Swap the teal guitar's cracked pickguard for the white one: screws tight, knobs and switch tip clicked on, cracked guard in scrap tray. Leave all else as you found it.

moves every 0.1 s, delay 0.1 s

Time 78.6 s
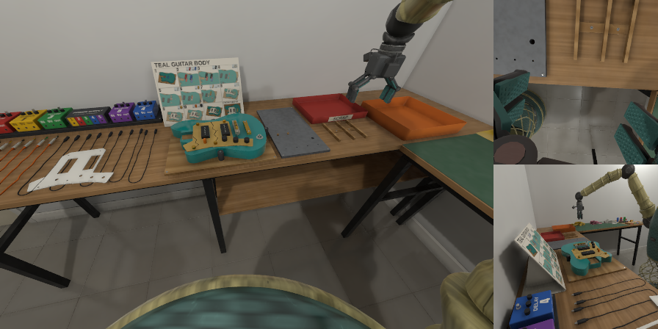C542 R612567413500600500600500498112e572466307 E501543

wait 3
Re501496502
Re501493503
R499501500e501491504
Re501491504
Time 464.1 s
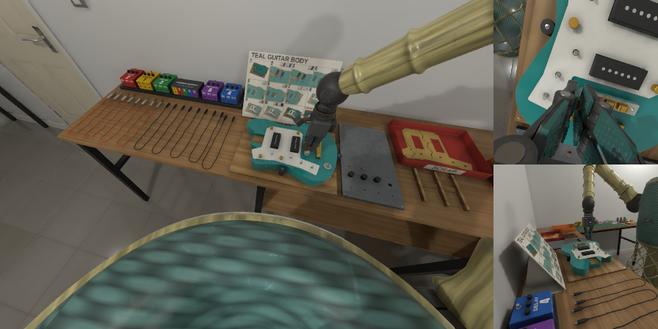C554 R558627365501600499525501597006e622484306 E507555

R442503507e457498529
R447505507e459501526
R457513506e464505525
R470518504501500501500e472508522
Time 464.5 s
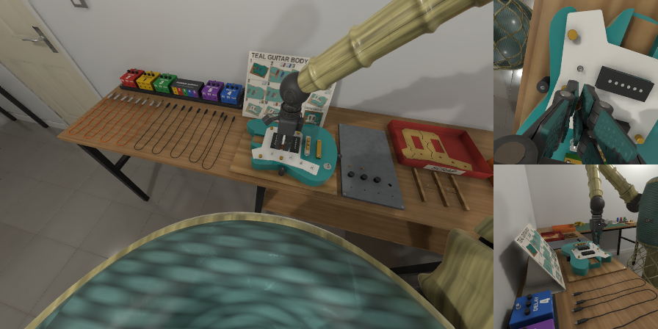C554 R534629368501600499525501597006e602483319 E507555

R485513502
R496506501
R499501500
hold
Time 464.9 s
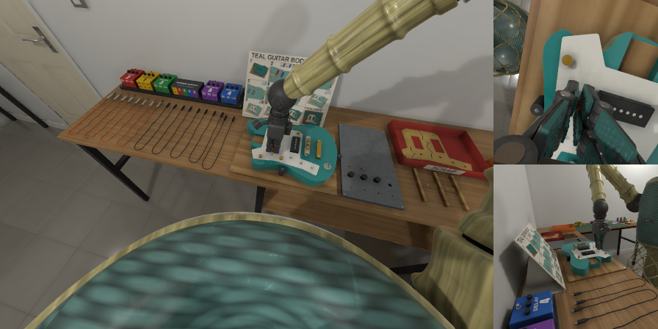C554 R528634369500600500525500597006e594485325 E507555

hold
R501500500
R501500500
hold
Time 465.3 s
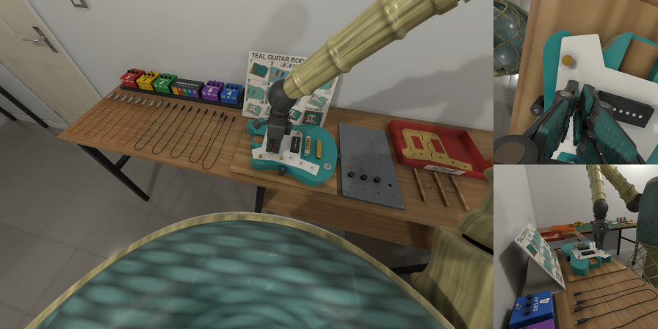C554 R528634369500600500525500597006e594485325 E507555

R500501500
R501501500
hold
hold
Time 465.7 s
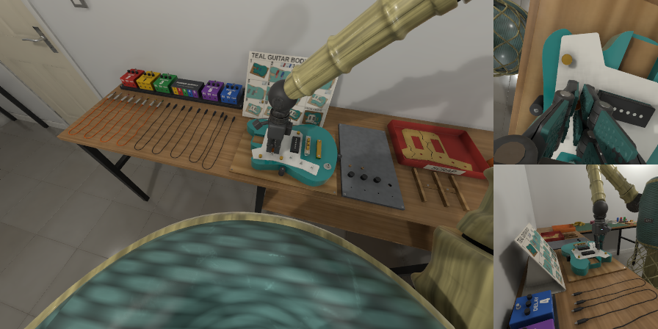C554 R528634369500600500525500597006e594486325 E507555

hold
hold
R499503501
R499506501
R499507501
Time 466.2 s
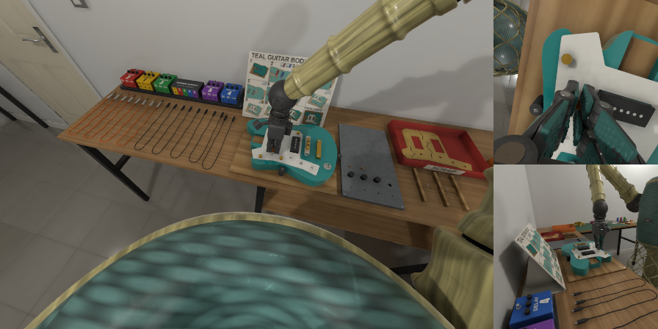C554 R528635369500600500525500597006e594486326 E507555

R499506500
R499506500
R500508500
hold
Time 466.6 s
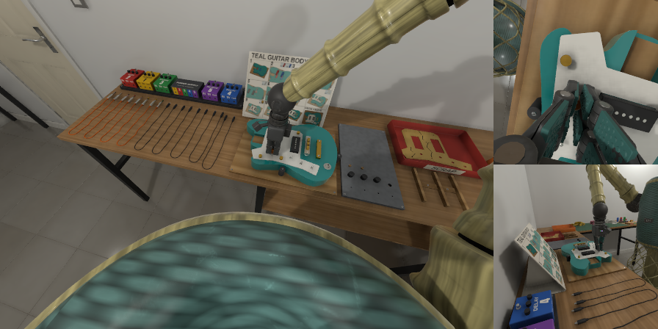C554 R528637369500600500525500597006e593487327 E507555

hold
hold
R500506500
R500509500
R500512500
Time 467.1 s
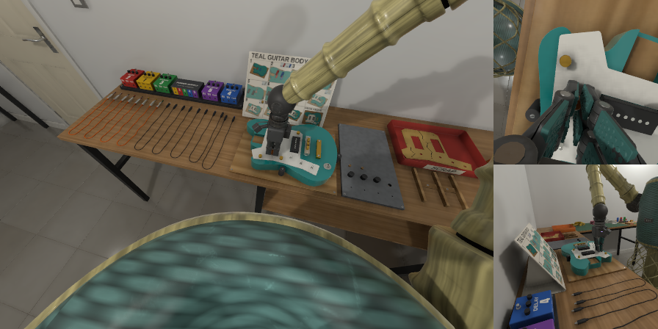C554 R528638369500600500525500597006e592487328 E507555

R500512500
R500513500
R500512500
R500505500
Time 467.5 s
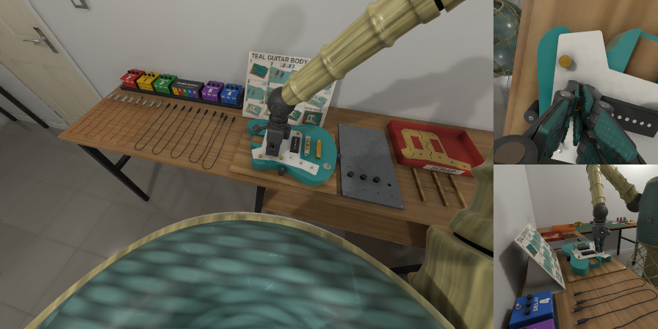C554 R528639370500600500525500597006e591488329 E507555

R499498500
R499496500
R500496500
hold
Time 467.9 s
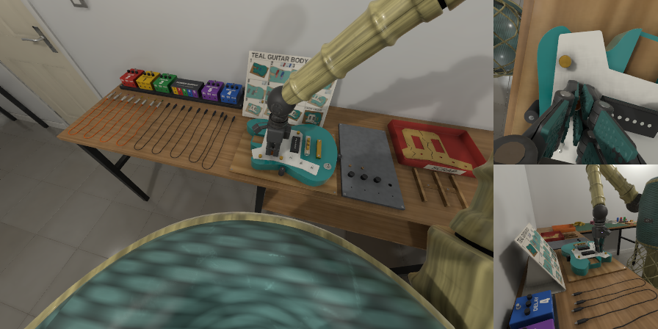C554 R528639369500600499525501597006e591487328 E507555

hold
R500497500500500500514
hold
hold
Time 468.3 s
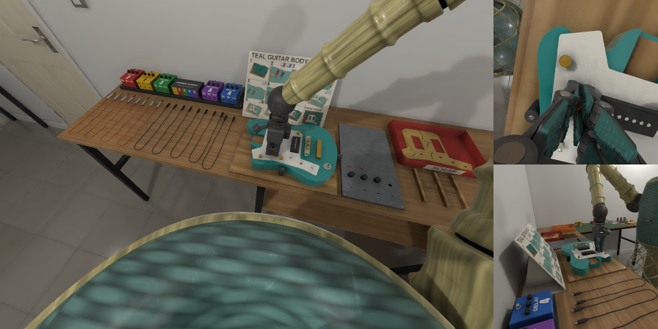C554 R528639369500600500525501597012e591487328 E507555

hold
R499499500
R499491500e507498495
R503482499e513494489
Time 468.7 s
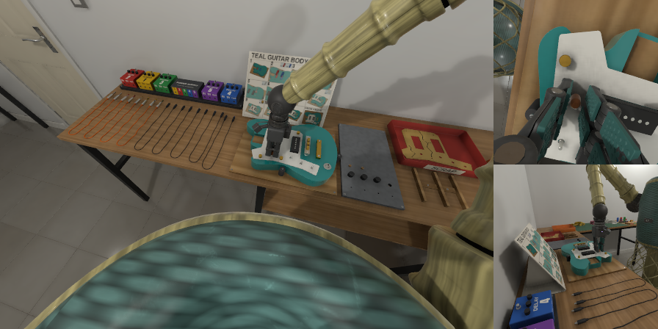C554 R528638369500600500525500597020e592487327 E507555

R518477495e525490480
R535477492500500500503e538490472
R550486489e545495468
R557494487500500500505e547499468
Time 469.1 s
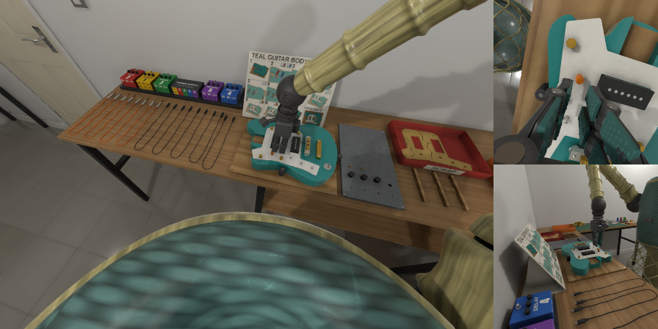C554 R536629367500600500525500597021e603483319 E507555

R560499486e548502467
R560500486e546504466
R561500486e545507463
R562500486499500499504e544508460
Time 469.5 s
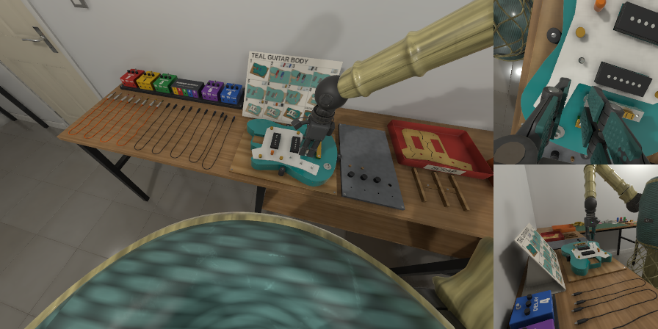C554 R562627362499600500525500597026e624484304 E507555

R562500486e542510459
R561501487e539511458
R557505487e534513462
R551511488e528514470
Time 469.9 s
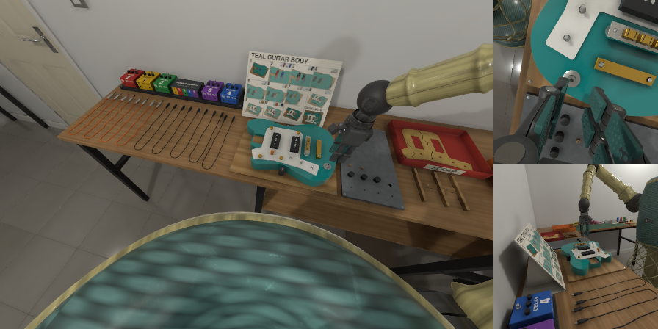C554 R589627355499600500525501597030e644489285 E507555

R540521492e519514486
R528529495500500499503e511513502
R516531498e504512513
R507529499e500510517
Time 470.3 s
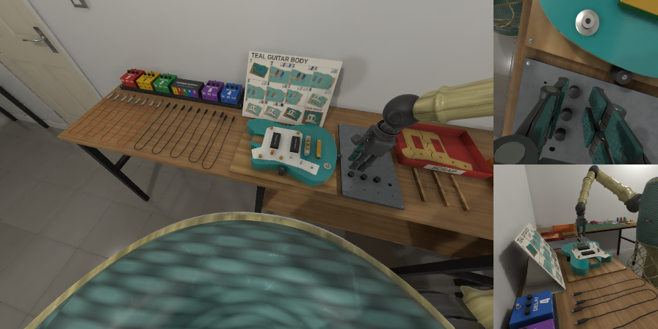C554 R607636351499600500525501597031e654496277 E507555

R502518499
R500506500
hold
hold
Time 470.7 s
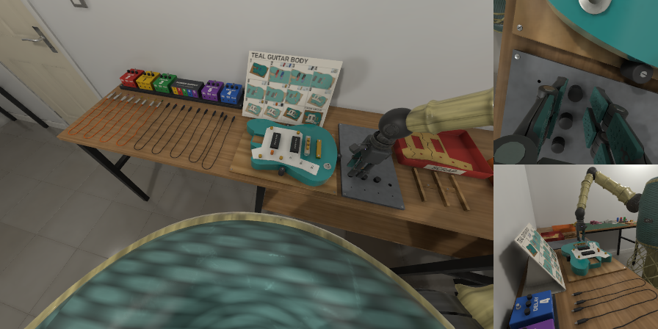C554 R609645351499600500525501597033e654499282 E507555

hold
R499506500
R499513500
R499515500
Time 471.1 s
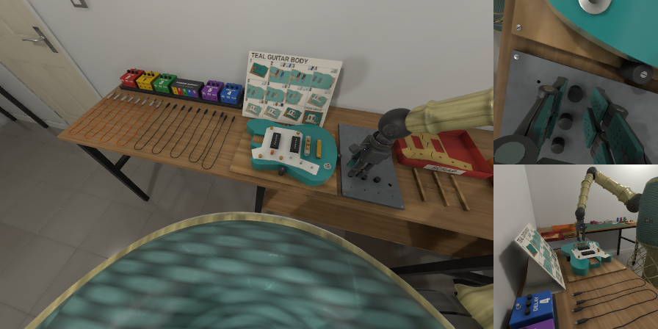C554 R609645351499600500525500597033e654499283 E507555

R500513500
R500508499
R500503499500500500476
Re502502500
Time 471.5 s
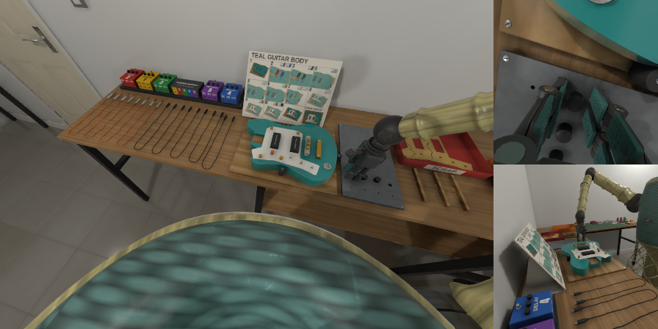C554 R609651351499600500525501597033e653501287 E507555

R499500500
hold
hold
R499497500
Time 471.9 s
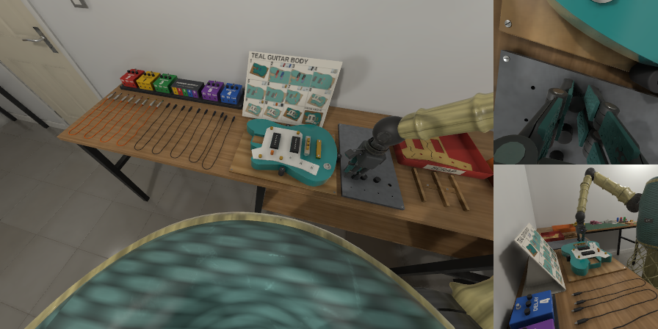C554 R609652351499600499525501597017e654502288 E507555

R499491500
R499476500e502491482
R497462501e502486474
R488456502e496482478
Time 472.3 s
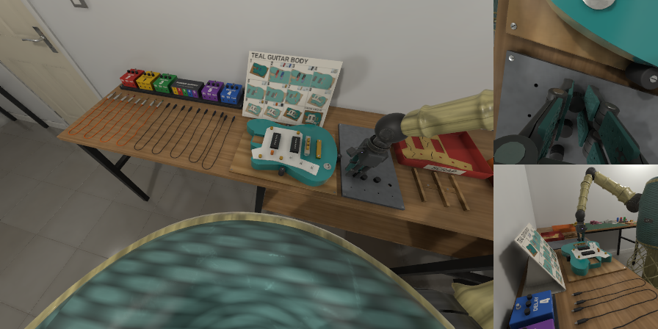C554 R609646351499600500525500597017e654499283 E507555

R476458504e489481489
R461469509e480481508
R450482512e472483526
R443493513e466485537
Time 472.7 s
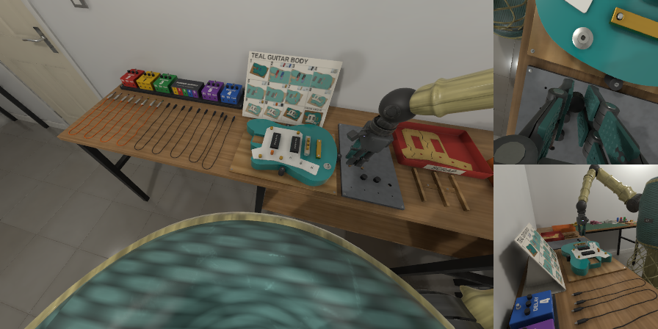C554 R599629353500600500525500597017e649491279 E507555

R440499513e462488541
R439500513e460491542
R439501513e459493540
R442503513e459496537
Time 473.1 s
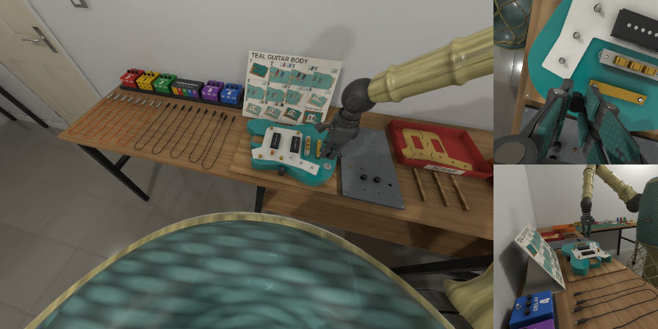C554 R573627359500600499525501597017e631485297 E507555

R447506512e461499534
R457513509e466503532
R469518506e473506528
R484514504e485506516
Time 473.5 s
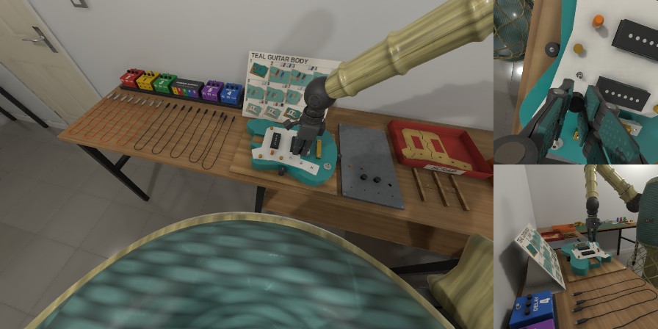C554 R551630363500600499525501597017e614484312 E507555

Re496503505
hold
R500500499
hold
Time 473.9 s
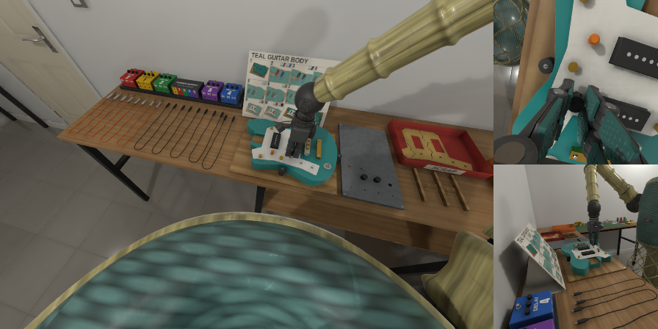C554 R547633364499600499525501597017e609485317 E507555

R500501500
hold
R501503500
R500506500
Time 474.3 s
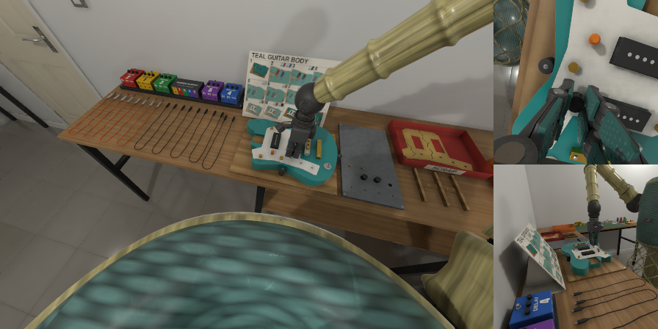C554 R547634364499600499525501597017e610485317 E507555

R500507501
R500507500
R499506500
R500508500
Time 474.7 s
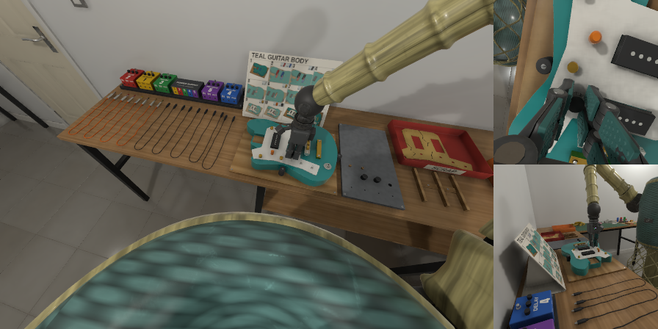C554 R547636365499600499525501597017e609486318 E507555

R500505500
hold
R500499500
hold
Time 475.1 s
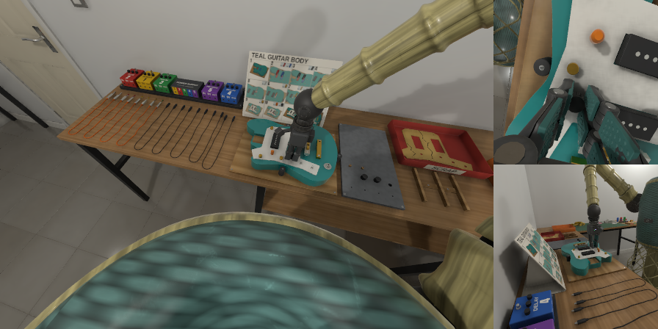C554 R547638364499600499525501597017e608487320 E507555

hold
hold
R500503500e499502503
R500507500e498503505
R500510500e497504506
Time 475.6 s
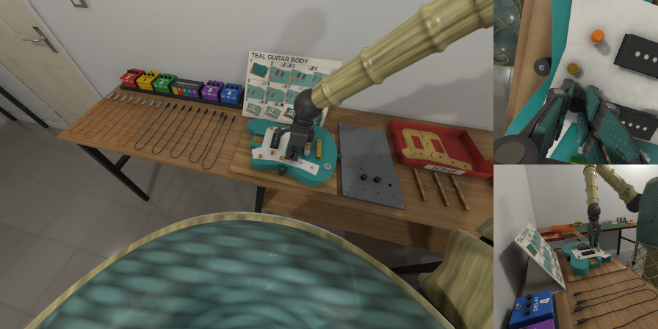C554 R547639365499600499525501597017e608487320 E507555

R500513500e495506508
R501513500e496506508
R501512500e497505506
R501506500e499502502
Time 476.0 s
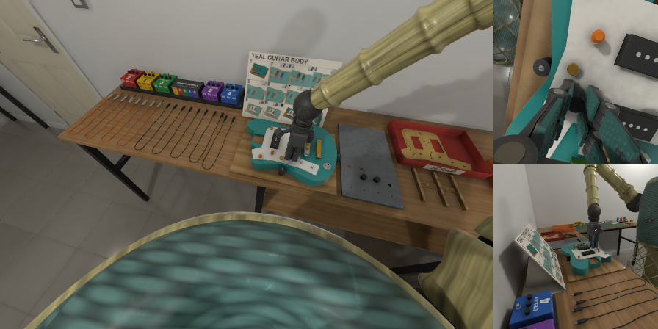C554 R547639365500600500525500597017e607487321 E507555

R501499500e502500498
R501497500e502499498
Re501499498
hold
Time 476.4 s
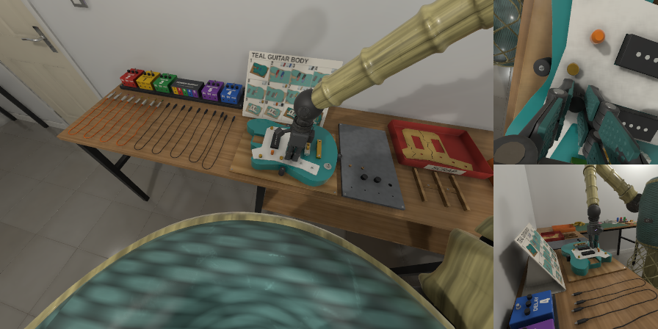C554 R547639364499600499525501597017e608487320 E507555

hold
R500497500500500500511
hold
hold
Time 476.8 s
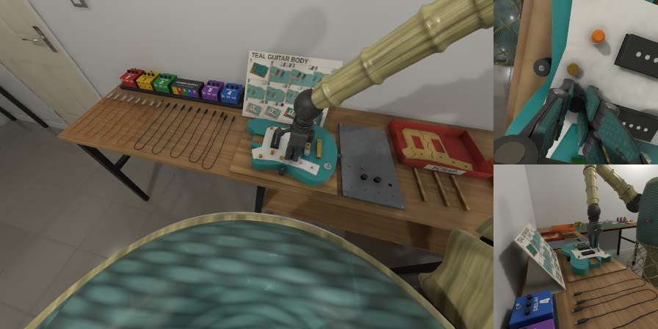C554 R547639364499600499525501597019e608487320 E507555

hold
R500499500
R499490500
R502481499e510493487
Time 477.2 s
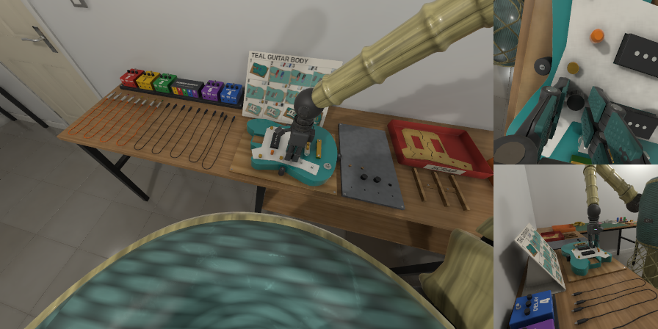C554 R547638364499600499525501597028e608486319 E507555

R516477496e523493477
R532478493e534494468
R546486490e541499465
R554494488e543504464
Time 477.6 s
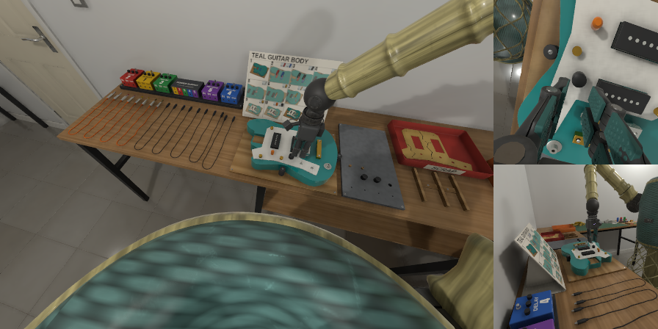C554 R554629363499600500525501597028e618483309 E507555

R556499487e542507463
R557500486500500499503e541509462
R558500486e540510459
R558500486e537511458
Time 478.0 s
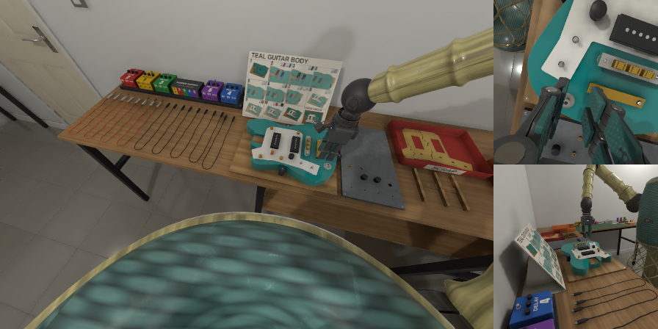C554 R579627357499600500525500597029e637487292 E507555

R558500487e534513458
R557501488e530514459
R552507488e525515466
R545515489e520515477
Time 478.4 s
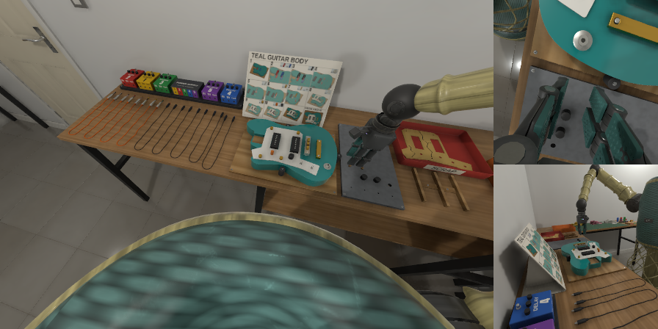C554 R604628352499600500525500597031e654493273 E507555

R534523493e513514492
R522529496e508513505
R512530498e504512513
R506527499e501509516
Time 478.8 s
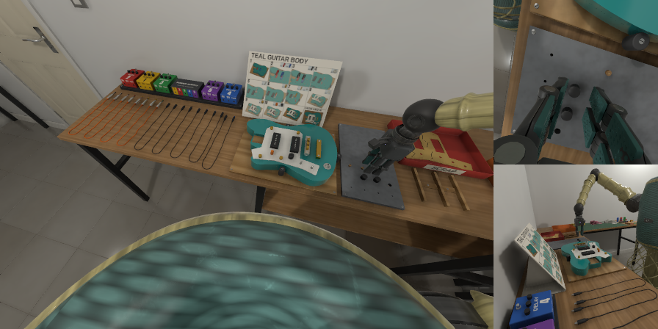C554 R619637348499600500525500597031e661500267 E507555

R502516499e500505511
R500505500
R499500500
hold
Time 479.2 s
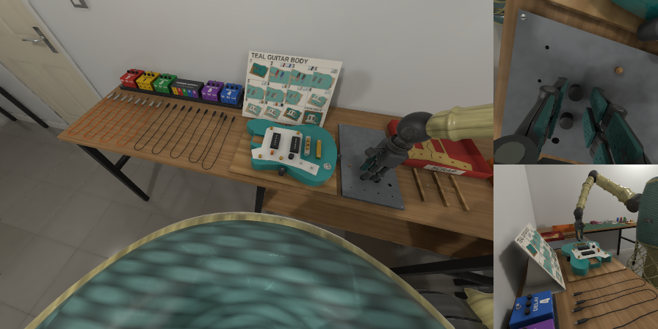C554 R621645348499600500525500597031e662503271 E507555

R499500501
hold
R499501500
R499506499
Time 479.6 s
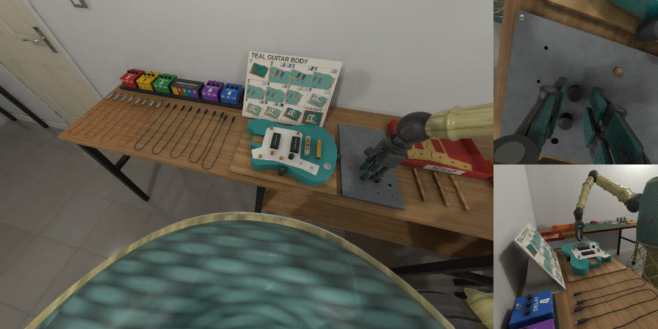C554 R621645348500600500525500597031e661503272 E507555

R499511499
R499514500
R499513500
R499508500
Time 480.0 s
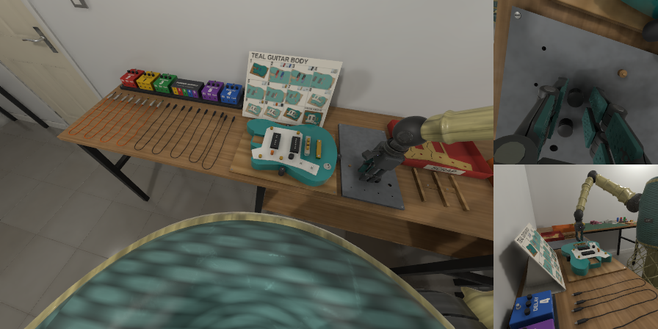C554 R621650348500600500525500597031e661505275 E507555

R499503500500501500478
hold
R499500500500500500500
hold
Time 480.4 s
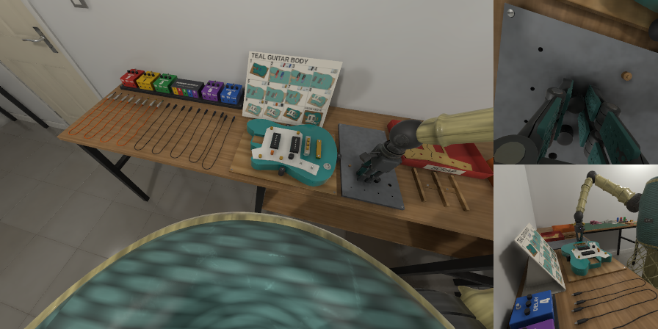C554 R621652348500600500526501597018e661505277 E507555

R500499500e502502497
R500496500e502501495
R499491500e501498493
R498476500e500490484
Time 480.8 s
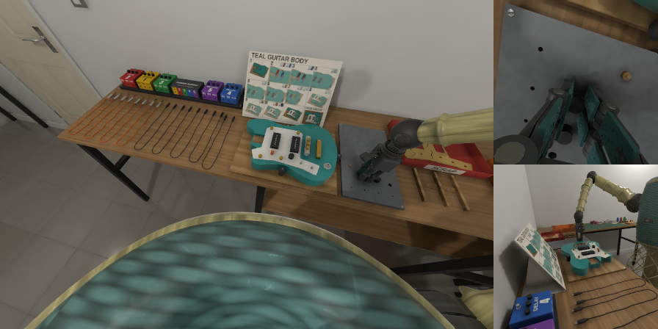C554 R621651348500600500526500597017e661505276 E507555

R496461500e498484476
R487455501e493480479
R476457503e488479490
R460469506e481479509
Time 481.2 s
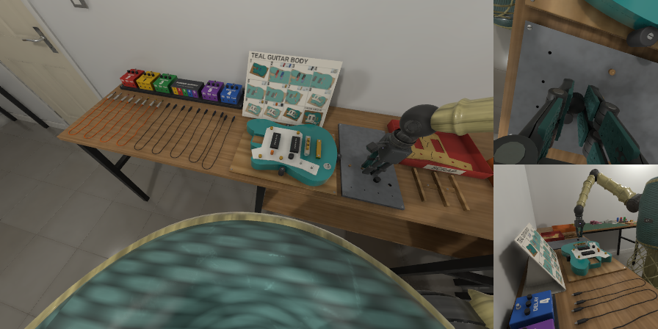C554 R618637348499600500526500597017e660499268 E507555

R447482509e474480527
R440494509e469482539
R437499509e466484543
R436501509e463487544
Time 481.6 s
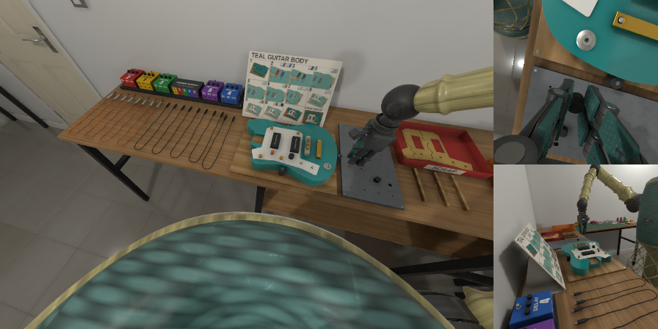C554 R597627351501600499526500597017e649490277 E507555

R437501509e461489543
R440502509e460491541
R444506508e461494538
R455513507e465500536
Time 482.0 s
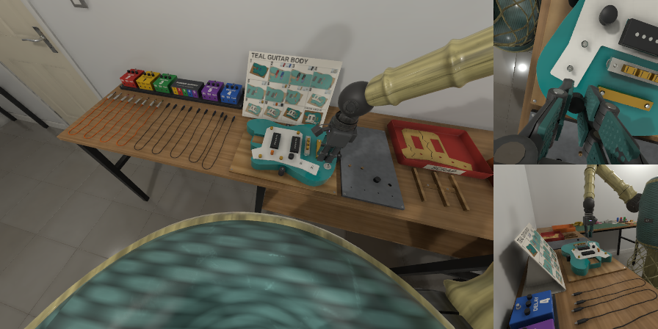C554 R570628355501600499526501597017e630483297 E507555

R468518505e472504531
R483514503e485505519
hold
R500501500
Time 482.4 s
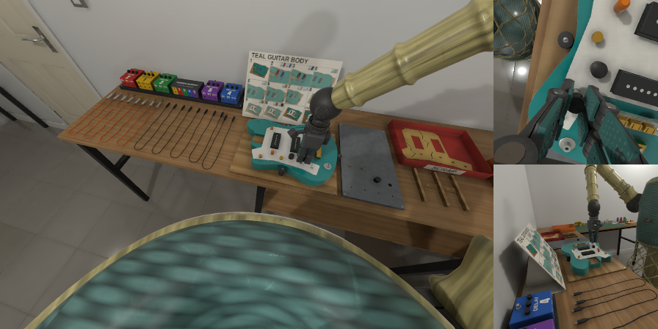C554 R556633357500600499526501597017e617484309 E507555

hold
hold
hold
R501504500
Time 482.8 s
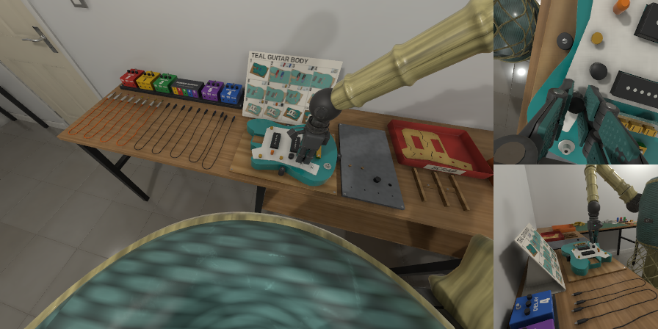C554 R556634357499600499526501597017e618484310 E507555

R502507500
R501507501
R499506501
R499506499
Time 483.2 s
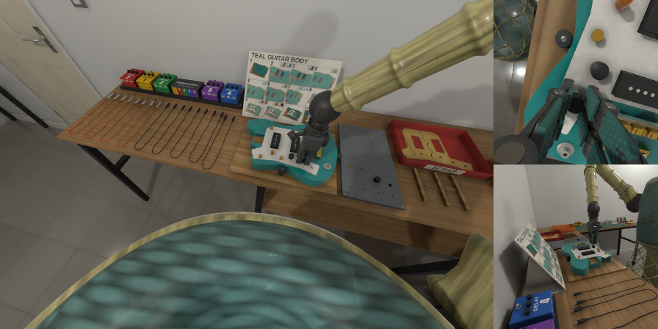C554 R556636358500600499526501597017e617485311 E507555

R499507499
R499508499
hold
hold
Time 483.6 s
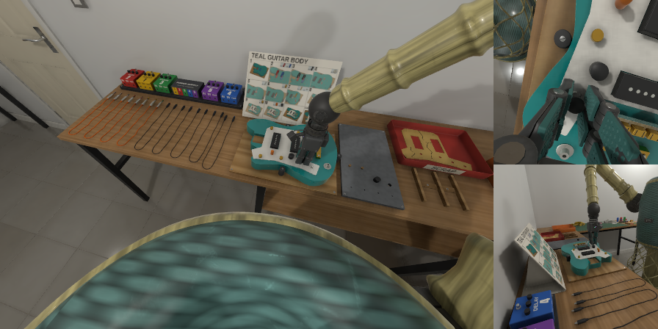C554 R556636358500600500526500597017e616485312 E507555

R499505499
R499502499
R499501499
hold
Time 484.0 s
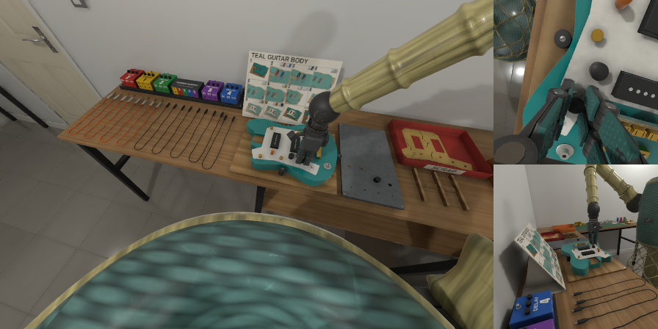C554 R556636358500600500526500597017e616485312 E507555

R499503499
R499504499
R500506499
R500508499
hold
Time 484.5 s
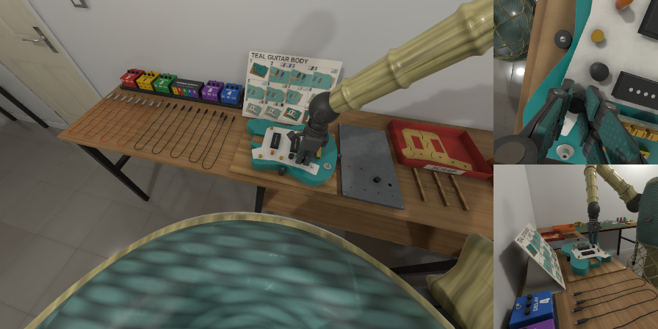C554 R556636358500600500526500597017e616485312 E507555

hold
R500505499
R500502499
R499501499
hold
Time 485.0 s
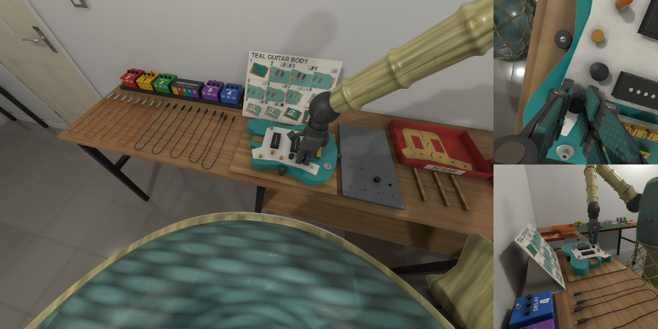C554 R556636358499600500526501597017e616485311 E507555

hold
R500500499e503501500
R501500500e504501500
Re502501500
